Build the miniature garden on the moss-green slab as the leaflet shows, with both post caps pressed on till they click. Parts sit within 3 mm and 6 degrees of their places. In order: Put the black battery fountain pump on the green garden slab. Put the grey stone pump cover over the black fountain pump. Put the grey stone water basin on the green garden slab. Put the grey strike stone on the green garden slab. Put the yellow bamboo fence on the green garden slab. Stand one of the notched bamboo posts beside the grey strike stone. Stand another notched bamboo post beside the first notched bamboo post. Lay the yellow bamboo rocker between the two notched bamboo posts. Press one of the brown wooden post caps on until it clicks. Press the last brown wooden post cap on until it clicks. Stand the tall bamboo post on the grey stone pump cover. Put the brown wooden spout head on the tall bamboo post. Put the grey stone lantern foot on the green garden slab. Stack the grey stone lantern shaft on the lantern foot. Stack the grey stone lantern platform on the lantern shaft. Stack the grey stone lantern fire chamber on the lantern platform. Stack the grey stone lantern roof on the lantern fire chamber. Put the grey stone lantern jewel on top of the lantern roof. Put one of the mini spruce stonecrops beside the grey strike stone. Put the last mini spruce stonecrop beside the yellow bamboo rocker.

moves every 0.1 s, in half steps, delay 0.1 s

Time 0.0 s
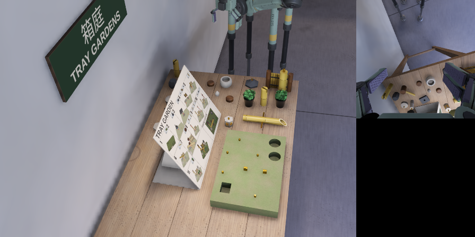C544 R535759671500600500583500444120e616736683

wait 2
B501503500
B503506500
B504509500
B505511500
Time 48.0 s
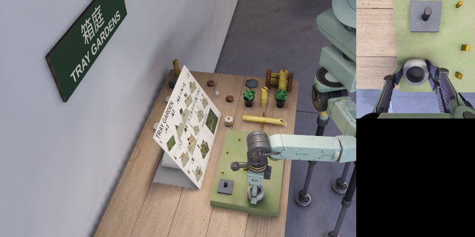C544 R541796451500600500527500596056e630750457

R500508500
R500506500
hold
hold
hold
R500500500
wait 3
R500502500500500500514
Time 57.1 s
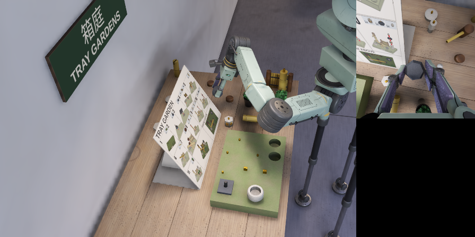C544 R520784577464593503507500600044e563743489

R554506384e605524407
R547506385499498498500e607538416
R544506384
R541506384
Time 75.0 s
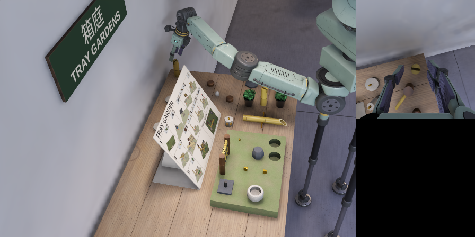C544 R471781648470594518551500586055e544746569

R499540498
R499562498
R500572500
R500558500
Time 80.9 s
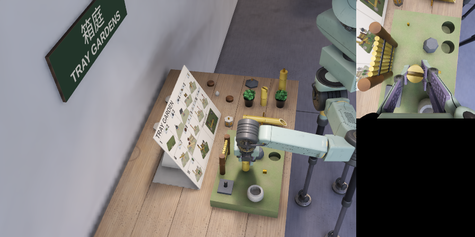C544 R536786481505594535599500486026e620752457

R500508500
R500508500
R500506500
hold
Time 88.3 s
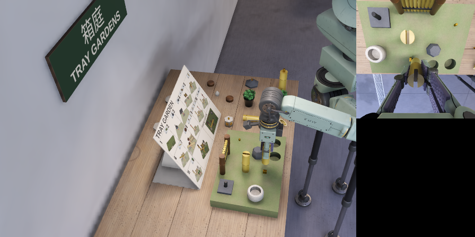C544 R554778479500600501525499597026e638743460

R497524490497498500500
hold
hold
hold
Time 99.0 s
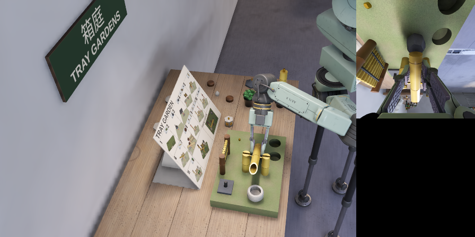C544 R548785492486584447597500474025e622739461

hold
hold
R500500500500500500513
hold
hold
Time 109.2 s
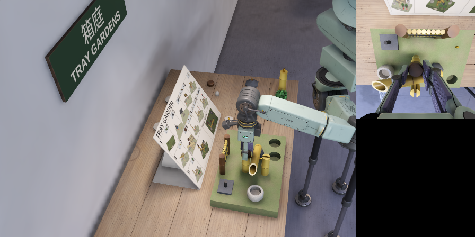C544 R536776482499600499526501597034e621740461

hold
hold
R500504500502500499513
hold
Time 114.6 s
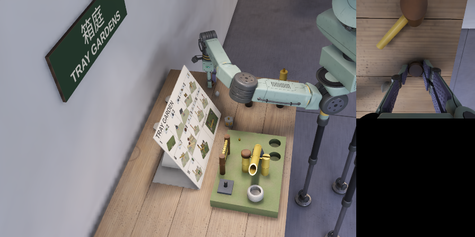C544 R512809625500600501526499596034e540750539

hold
hold
hold
R502484499
R502466493
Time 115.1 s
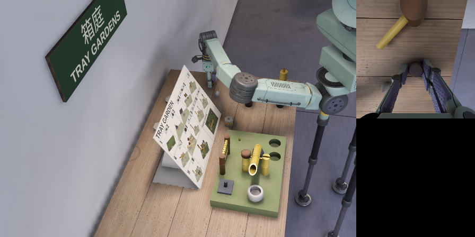C544 R512809625500600501527499596034e540750539

R510454467498500501500
R519448437
R528454409501500502500
R533464393501500502500e534482392
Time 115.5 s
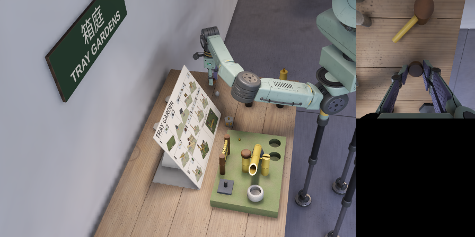C544 R514799618499600500527500596034e542744532

R535472386500500503500e542488388
R535474386500500503500
R536476388500500503500
R535476383501500504500
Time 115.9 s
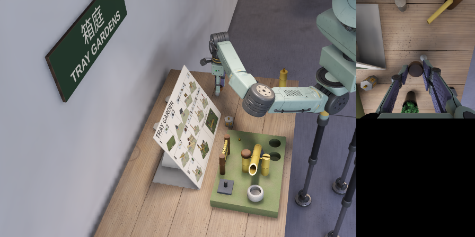C544 R521792594495600502527500596034e551741507

R535476383501500504500
R535476383500500503500e580512404
R535476386500500503500e582520413
R535476386501500504500
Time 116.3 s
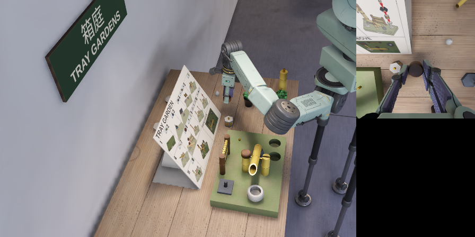C544 R528787568491600503527500596034e568741484

R535476386501500504500
R535476383501500504500
R535476383501500504500e616514444
R535476386501500504500e622506455
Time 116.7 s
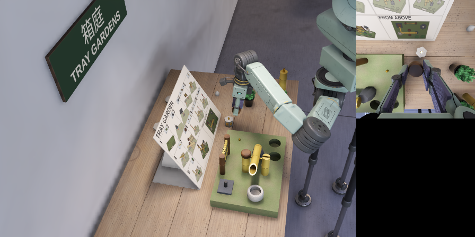C544 R536782543487599504527499596034e589747467

R535474383501500504500e632496467
R535476383501500504500e624506476
R537476385e621500489
R535476386500500503500e607502497
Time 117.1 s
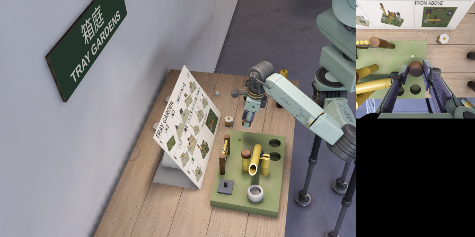C544 R543776518483598506527499596034e617748458

R534476387499500506500e602496507
R534478387e591500510
R534484392500498503500e580498514
R529494404e565496515
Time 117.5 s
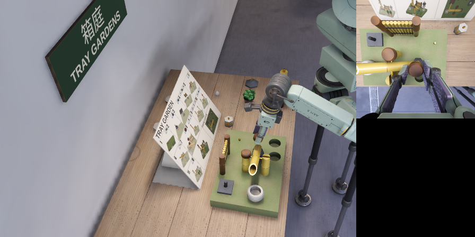C544 R551771492480598506527499596034e640748459

R520506431498500501500e543504509
R510516464498500501500
R503514485
hold
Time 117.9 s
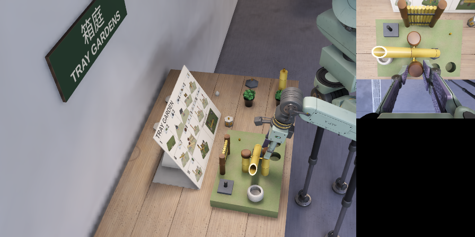C544 R555772477478597506527500596034e650750461

hold
hold
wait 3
R499502498
R497506500500502500500
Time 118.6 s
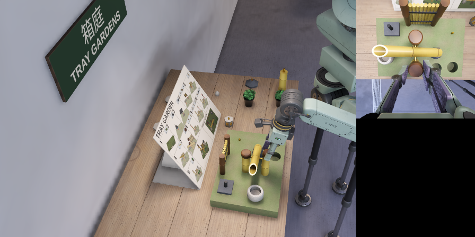C544 R555773476479597506527500596034e650750460

R497508500
R499508498
R497506500
hold
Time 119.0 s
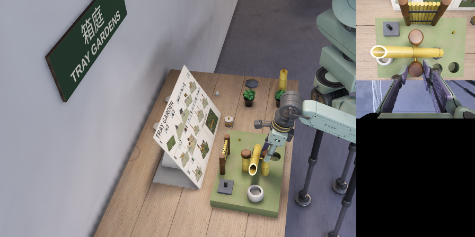C544 R555774476479597506528500596034e650751460

R497500502
R494500502
R494502502499500496500
R496504501497500487500
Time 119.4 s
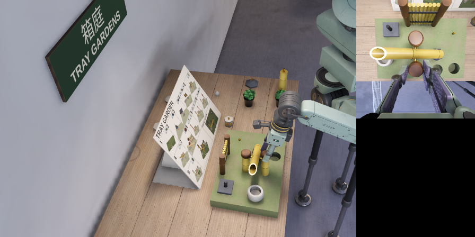C544 R554775477479598506528500596034e649751460

R498506501493500478500
R497508500491500469500
R497506500492500473500
hold
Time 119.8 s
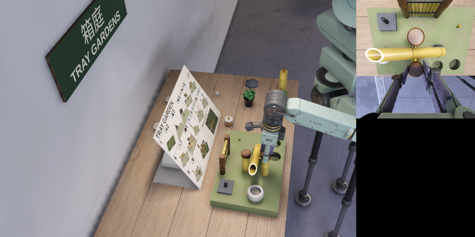C544 R553776477497600501528500596034e641744460

hold
hold
hold
R500504500
R500508500
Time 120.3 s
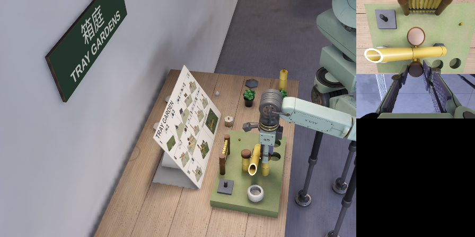C544 R553776477500600500528500596034e638742461

R500514500
R500518500
hold
hold
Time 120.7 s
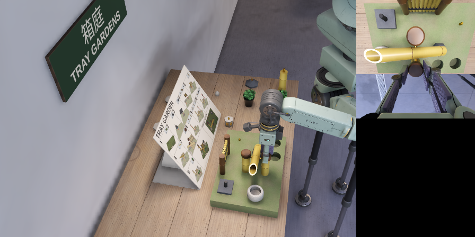C544 R553777477499600500528501596034e638742461

R499510498
R499504498
R499502498
hold
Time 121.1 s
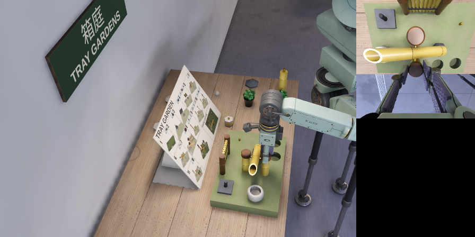C544 R553777477500600500528500596034e638742461

R500502500500500500500
hold
R500502500500500500513
hold
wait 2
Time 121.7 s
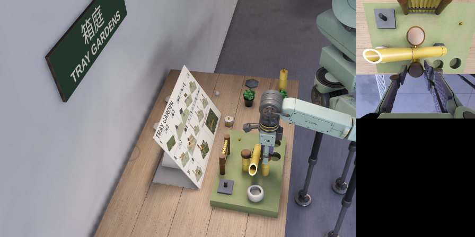C544 R553777477500600500528500596043e638742461

hold
hold
R500496500
R498482501
R499468506500500500512
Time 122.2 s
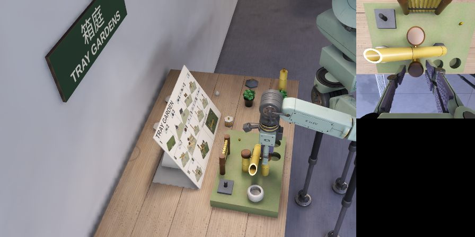C544 R553776477500600500528500596047e638742461

R508464529500506500500
R519468559500512500500
R529476589500518500500
R535484610500522500500
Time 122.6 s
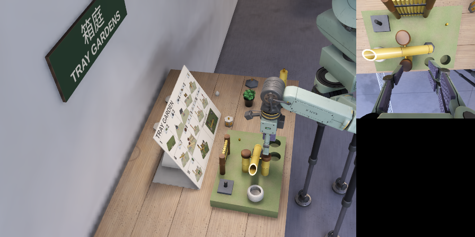C544 R556769486499600500534500594059e638739462

R537488618502528499500
R538490620502532499500
R538492623502534499500
R538492623502536499500e446488499
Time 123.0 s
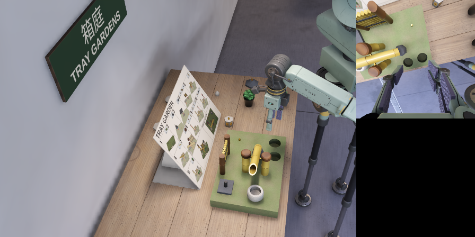C544 R565766512499600499553501585059e637735464

R538490620502536499500e428492498
R538492620503538498500
R538492623503540498500
R538490623502538499500e408462532
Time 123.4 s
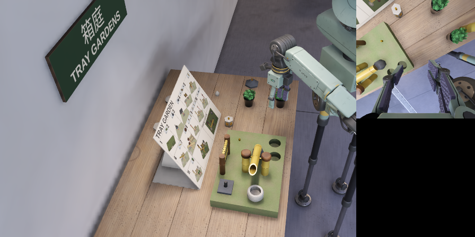C544 R574764538500600499575501567059e624730466

R539490624502536499500e363480539
R535490622503536498500e331496554
R536490624503534498500e334490580
R537492621503530500500e383466597
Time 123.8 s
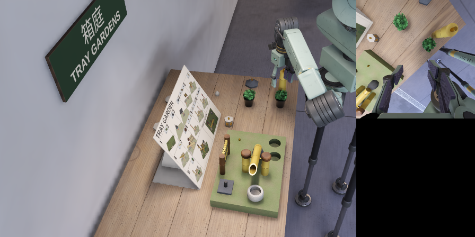C544 R582762564500600499590500544059e596724476

R539492617503526500500e397466609
R534496605502520499500e394488614
R522506577502514499500e418504590
R511514547503508500500e448512556
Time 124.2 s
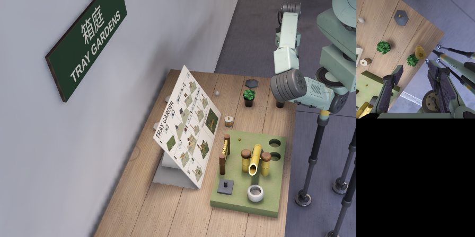C544 R590761588500600499596501527059e572718500

R506510521e473512524
Re489508506
R498500501502502499500
hold
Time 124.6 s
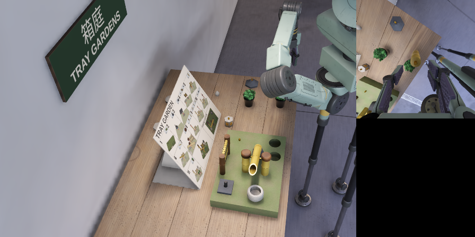C544 R591763592500600500597500525059e565720507

hold
hold
R501514502e484514505
R500532503500500500488e464532513
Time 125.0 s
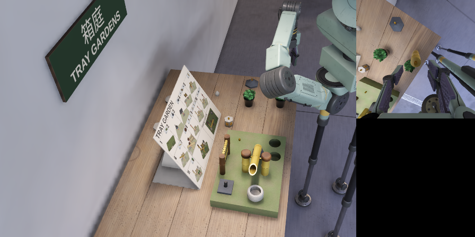C544 R591763592500600500597500525059e565720507

R497556502e449554520
R498574501e440570524
R501574502e449568522
R501564502e470546511
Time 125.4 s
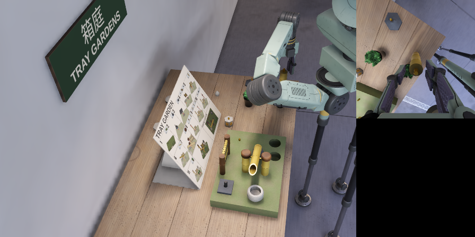C544 R591776592500600500597500524047e554731512

R500546500e487524500
R500526500500500500460
R500514500500500500460
R500506500500500500460
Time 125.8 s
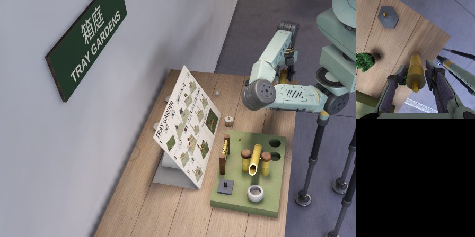C544 R591785592500600500597500525045e550738513

R500502500500500500460
R500500500500500500465
hold
hold
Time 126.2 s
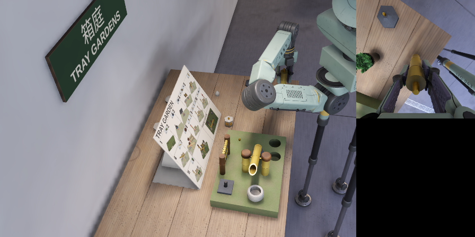C544 R591785592500600500597500525030e550738513

hold
hold
R500484500
R500462500
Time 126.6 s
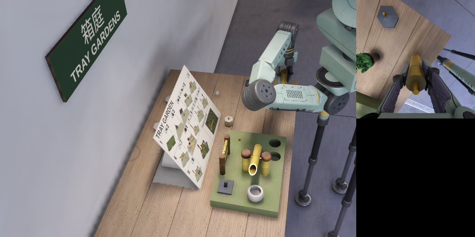C544 R591785592500600500597500525030e550738513

R500434500
R499410498
R492392493e517468505
R483390485e516474500
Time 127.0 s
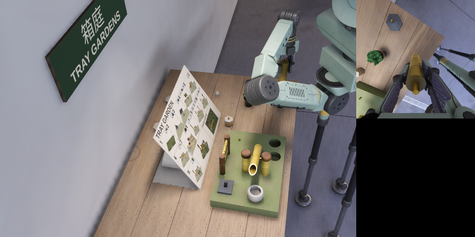C544 R591768592500600500597500525030e553733513

R468406469e512490486
R452428451
R434460435e517520441
R422484424e548510409
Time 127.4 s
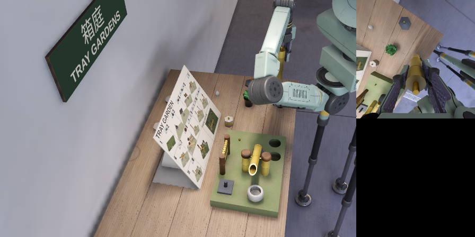C544 R582750584501600501597499524030e555731510

R422498411e577502391
R426502403e591500393
R432504401e594500406
R437504397e595498420
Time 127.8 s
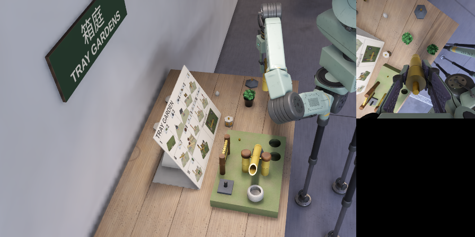C544 R566749565501600500597499525030e569733489

R443502392e595500433
R446504390e592500446
R447504387e586498458
R449502390e575498469
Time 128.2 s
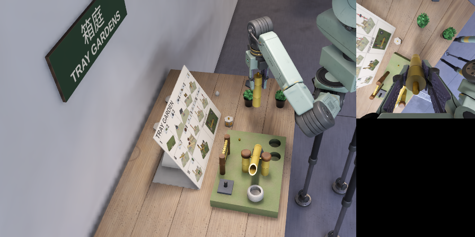C544 R553750541501600501597499525030e589733473

R450502391e561498477
R448504388e550498483
R448504388e540498489
R449504390e526498495
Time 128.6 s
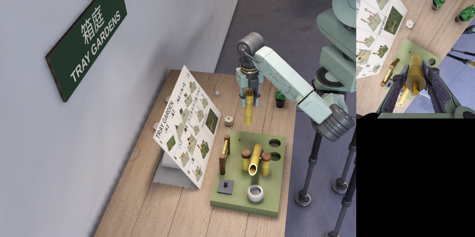C544 R542750517501600501597499525030e602733468

R447504387e516496498
R449504390e506496501
R449504390e497498502
R448506388e485500504
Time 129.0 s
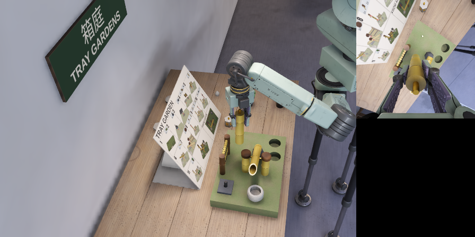C544 R530751493501600501597499525030e606732467

R448512388e475506504
R450522394e471512502
R457540409
R466556430
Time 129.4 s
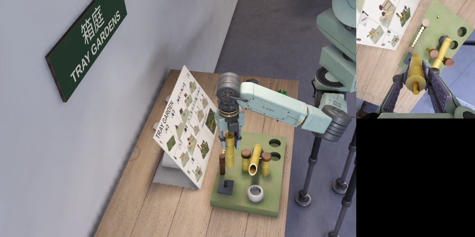C544 R519754470501600501597499525030e600733468

R479554460498500501500
R491544482
R498524497
hold
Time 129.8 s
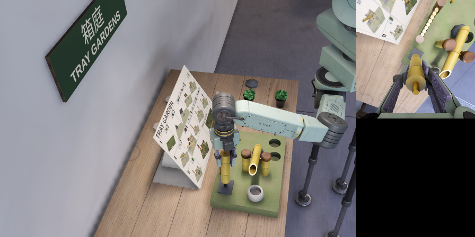C544 R516764463500600500597500525030e598739466

hold
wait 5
R500504497
R500508497
R500510500
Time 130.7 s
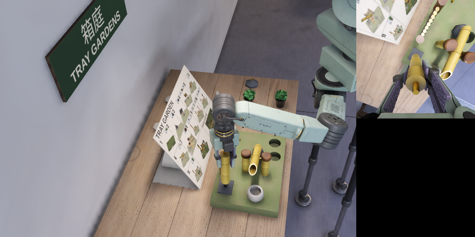C544 R516765463500600500597500525030e599740466

R500510500
R500510500
R500510500
R500510500
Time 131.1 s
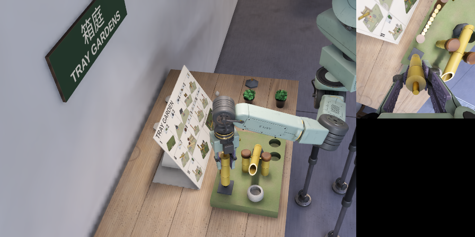C544 R515767463500600500597500525030e599741465

R500508500
R500508500
R500510500
R500510500
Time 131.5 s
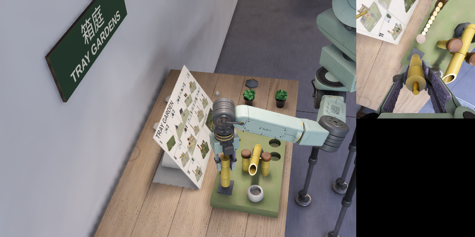C544 R515769463500600500597500525030e599742465

R500510500
R500510500
R500510500
R500508500
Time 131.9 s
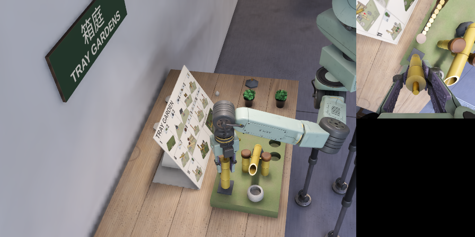C544 R515772463500600500597500525030e600743464

R500506500
hold
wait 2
R500504500500500500513
hold
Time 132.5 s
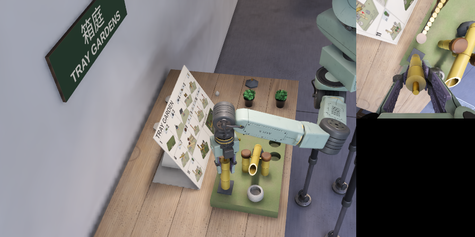C544 R515773463500600500597500525030e600743464

R500502500
hold
hold
hold
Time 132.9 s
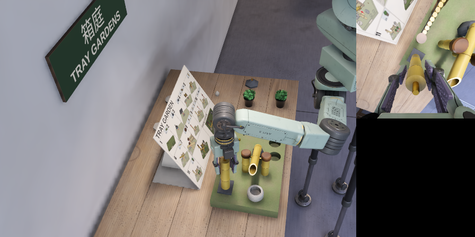C544 R516773463500600500597500525043e600744464

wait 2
R500490500
R500474500
R500448500
R500418500
